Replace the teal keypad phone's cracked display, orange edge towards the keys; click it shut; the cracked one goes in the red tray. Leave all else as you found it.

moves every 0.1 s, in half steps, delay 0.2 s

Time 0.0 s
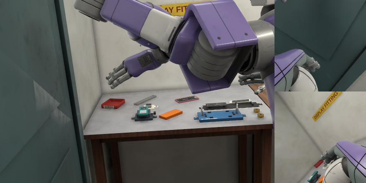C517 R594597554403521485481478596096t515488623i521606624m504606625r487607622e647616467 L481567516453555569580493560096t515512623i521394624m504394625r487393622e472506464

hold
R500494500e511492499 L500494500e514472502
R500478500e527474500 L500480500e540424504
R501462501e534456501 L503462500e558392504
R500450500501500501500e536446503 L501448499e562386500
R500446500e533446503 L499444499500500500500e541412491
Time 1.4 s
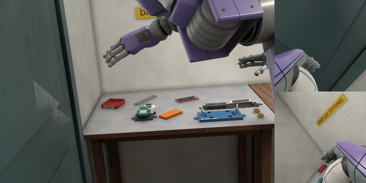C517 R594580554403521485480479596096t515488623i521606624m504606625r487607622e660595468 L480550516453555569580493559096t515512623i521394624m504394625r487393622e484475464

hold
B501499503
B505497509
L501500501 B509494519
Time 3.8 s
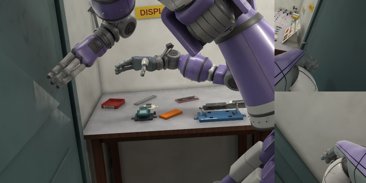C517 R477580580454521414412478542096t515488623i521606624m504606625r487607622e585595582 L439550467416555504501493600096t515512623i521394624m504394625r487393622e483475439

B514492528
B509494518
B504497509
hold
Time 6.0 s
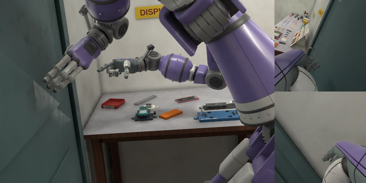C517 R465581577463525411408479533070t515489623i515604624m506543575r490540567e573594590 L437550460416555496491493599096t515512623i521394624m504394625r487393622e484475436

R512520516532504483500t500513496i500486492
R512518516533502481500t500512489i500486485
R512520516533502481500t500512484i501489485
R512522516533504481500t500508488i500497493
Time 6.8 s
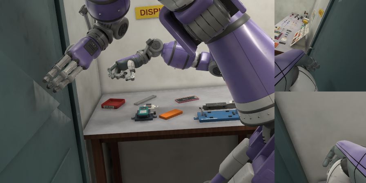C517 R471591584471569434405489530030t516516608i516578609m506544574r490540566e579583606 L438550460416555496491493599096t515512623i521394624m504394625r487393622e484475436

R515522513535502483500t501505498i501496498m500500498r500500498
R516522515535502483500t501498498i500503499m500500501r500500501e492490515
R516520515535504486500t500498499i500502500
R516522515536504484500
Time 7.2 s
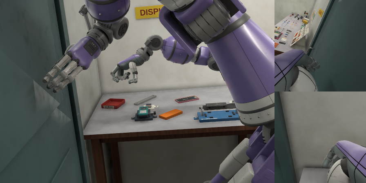C517 R474596588481587455405494529024t516519607i516575607m506544573r490540565e578580610 L438550460416555496491493599096t515512623i521394624m504394625r487393622e484475436

R516522512536502484500
R516522512536502484500
R517522511535504486500
R519522512535504486500
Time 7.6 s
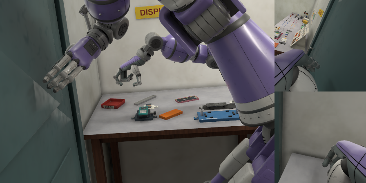C517 R478601592491597480405497530028t516517607i516577608m506544574r490540566e575578612 L438550460416555496491493599096t515512623i521394624m504394625r487393622e484475436

R519524512535504486500
R519524512536502484500
R517522511538502485500
R517522511536504487500
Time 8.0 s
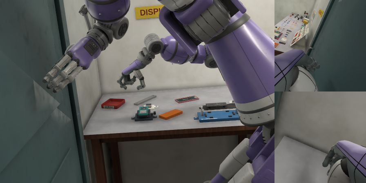C517 R483606596501600506405499533028t516517607i516577608m506544574r490540566e572578613 L438550460416555496491493599096t515512623i521394624m504394625r487393622e484475436

R519524509533506487500
R517522511531504487500
R516518509525502490500
R510512507517502494500
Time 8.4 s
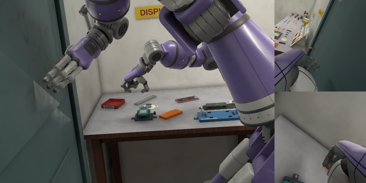C517 R487611599512594531407500535028t516517607i516577608m506544574r490540566e569581611 L438550460416555496491493599096t515512623i521394624m504394625r487393622e484475436

R506506503508502497500
hold
hold
hold
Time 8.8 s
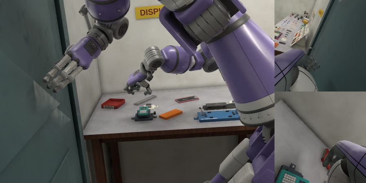C517 R489613601516590541407500537028t516517607i516577608m506544574r490540566e568581610 L438550460416555496491493599096t515512623i521394624m504394625r487393622e484475436

R501506499501494499500
R503512494503488500500
R505522488504482498500
R508528485506474500500
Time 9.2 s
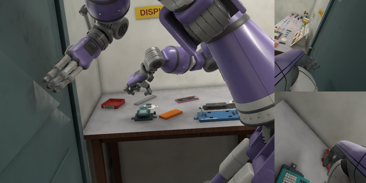C517 R489614600515590542405500533028t516517607i516577608m506544574r490540566e569581611 L437550460416555496491493599096t515512623i521394624m504394625r487393622e484475436

R511534485507470498500
R511536485507470498500
R506536487504476498500
R505534491503484500500
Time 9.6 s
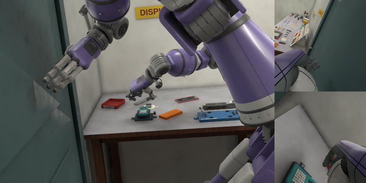C517 R491621597507587549401500513028t516517607i516577608m506544574r490540566e574578613 L438550460416555496491493599096t515512623i521394624m504394625r487393622e484475436

R503534494500492500500
R501532499
R500520500
hold
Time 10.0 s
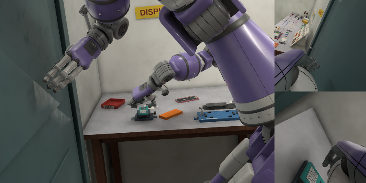C517 R492628596503587550400500505028t516517607i516577608m506544574r490540566e577578613 L438550460416555496491493599096t515512623i521394624m504394625r487393622e484475436

hold
hold
R500506500
R500512500
R500516500
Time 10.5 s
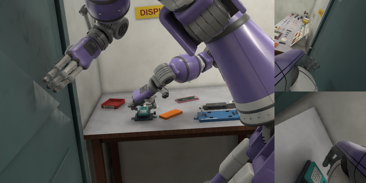C517 R491630596503587550400500505028t516517607i516577608m506544574r490540566e577578612 L438550460416555496491493599096t515512623i521394624m504394625r487393622e484475436

R500514500e499498501
R500512500
R499510501501500501500
hold
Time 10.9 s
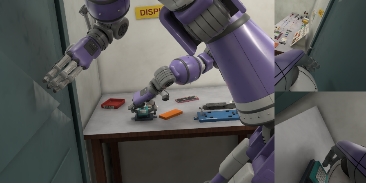C517 R491633596503587550400500505028t516517607i516577608m506544574r490540566e577578612 L438550460416555496491493599096t515512623i521394624m504394625r487393622e484474436

hold
Rt501502500i500497500
R499500501t501505500i500495500
hold
Rt501505500i501495500
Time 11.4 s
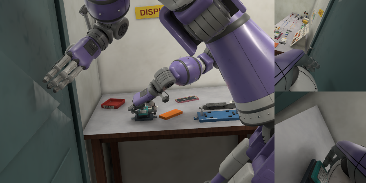C517 R491633596503586550400500505026t516518607i516575607m506544574r490540566e577578612 L438550460416555496491493599096t515512623i521394624m504394625r487393622e484475436

Rt500499500i500499500
R500500500t500507498i501492497m500500499r500500499
Rt501516495i503484493m500500497r500500497
Rt502517495i503483493
R500496500t501512496i502487495m500500497r500500497
R500494500t501510497i502489497m500500497r500500497
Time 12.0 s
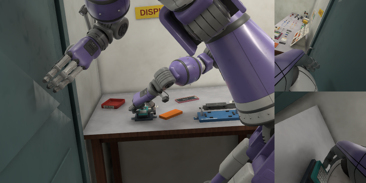C517 R491633596503586550400500505021t516521606i517572607m506544572r490540564e577578612 L438550460416555496491493599096t515512623i521394624m504394625r487393622e484475436

R500490500t501511497i502488496m500500497
R500486500t501514495i502486494m500500497r500500497
R501484499t500516494i502484493m500500497r500500497
R500482500t501518493i503481491m500500497
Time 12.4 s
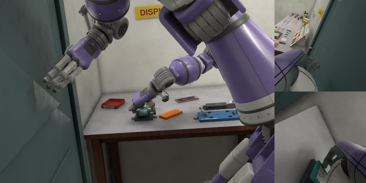C517 R491632596503587550400500505021t517522607i517571608m506544569r490540561e577578612 L437550460416555496491493599096t515512623i521394624m504394625r487393622e484475436

R501480499t501521492i504479490m500500497r500501498
R500482500t501517493i503483492m500500497r500501498
R494474503t500512496i501488495m500500497r500501498
R483468506t500510496i500489495m500501498r500501498
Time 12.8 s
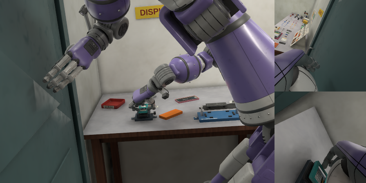C517 R491629596502586550400500505021t517522607i518571608m506544565r490541558e577577613 L438550460416555496491493599096t515512623i521394624m504394625r487393622e484475436

R454478521
R427492533r499502499
R408500541
R408504541t501513496i502487495
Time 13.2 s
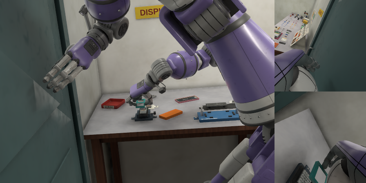C517 R485624599503586550400500505021t517521607i517571608m506545562r490542556e570578614 L438550460416555496491493599096t515512623i521394624m504394625r487393622e484475436

R427522533t501516494i503485493e447510493
R449542521t501518493i503483492
R474556511t502520492i504481491
R492560503t502522491i504479489
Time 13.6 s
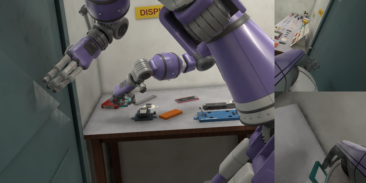C517 R467627607503586550400500506021t517521607i517571608m506545562r489543555e558581612 L437550460416555496491493599096t515512623i521394624m504394625r487393622e484475436

R500550500t502523490i504478488
R503536500500498500500t501519493i502482491
R501520499t501515495i502486494m500501499r500501499
Rt500511496i502490496
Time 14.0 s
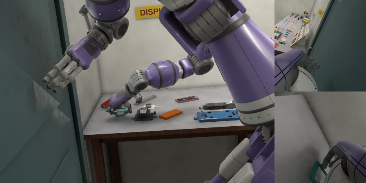C517 R465638608503586550400500505021t517521607i517571608m506545562r489543555e558584608 L438550460416555496491493599096t515512623i521394624m504394625r487393622e484475436

hold
Rr500499501
R501500501t500508497i501492497m500500501
R500502500496500499500t500503499i500497499m500500501r500500501
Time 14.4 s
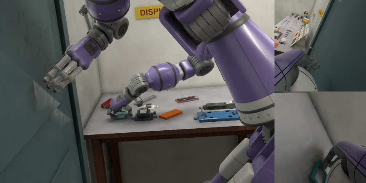C517 R465640608502586550400500505022t517521607i517571608m506546562r489544555e558584608 L438550460416555496491493599096t515512623i521394624m504394625r487393622e484475436

R499504499493500496500t500499500i500501500m500499500r500501499
Rt500498500m500500499
Rt500497500i500502500
Rt499497500i500502500
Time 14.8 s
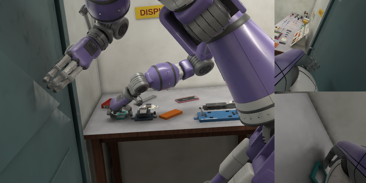C517 R465640608504588547400502505023t517521607i517572608m506545562r489544555e557584608 L438550460416555496491493599096t515512623i521394624m504394625r487393622e484475436

Rt499497500i499504500m500500501r500500501
Rt500499500
R500498500
R501486501m500499505r500498504
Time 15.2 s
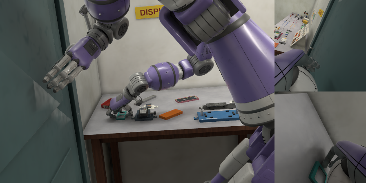C517 R465640608504588547400502505028t516517607i516575608m506546562r489544555e557584608 L438550460416555496491493599096t515512623i521394624m504394625r487393622e484475436

R503470500i500499500m500498507r500499505
R506450500m500499508r501497507
R511438499501500501500m500499507r501498507
R533440500m500500505
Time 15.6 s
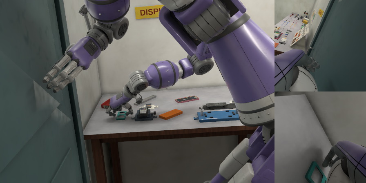C517 R466636608504588547400502505027t517517607i516576608m506544568r489542559e558582610 L438550460416555496491493599096t515512623i521394624m504394625r487393622e484475436

R557458497503500500500
R579476496504502501500t499501500r500500501e559464530
R589494494m500500501
R580508495501500501500r500500501
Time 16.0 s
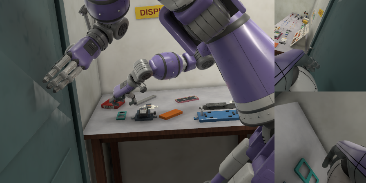C517 R474625607503587549400501505027t517517607i516575608m506544573r490540565e567576616 L437550460416555496491493599096t515512623i521394624m504394625r487393622e484475436

R566516498
R541524499
R520528499
R507520498
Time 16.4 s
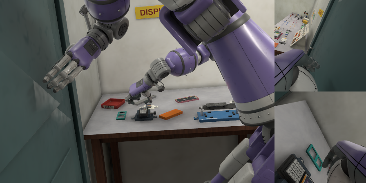C517 R490626607502587550400500505026t516518607i516575608m506543574r490540566e578570619 L438550460416555496491493599096t515512623i521394624m504394625r487393622e484475436

hold
hold
hold
R499506501t501505500i501495500
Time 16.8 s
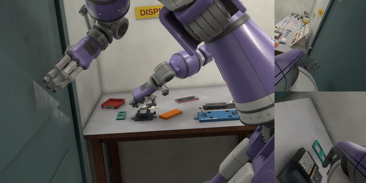C517 R492630606502587550400500505026t516518607i516575608m506543574r490540566e579570618 L438550460416555496491493599096t515512623i521394624m504394625r487393622e484475436

R499510501
R499512499i501495500
R499508499i500495500
R500506500i500495500
Rt500499500i500495500
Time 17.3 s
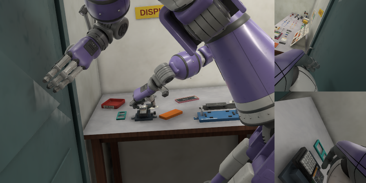C517 R492632606502587550400500505019t517523607i517570608m506543574r490540566e579572617 L438550460416555496491493599096t515512623i521394624m504394625r487393622e484475436

Rt500496500i501495500
Ri501495500
Rt500502499i500498499
Rt500506499i500497498m500500498r500500498
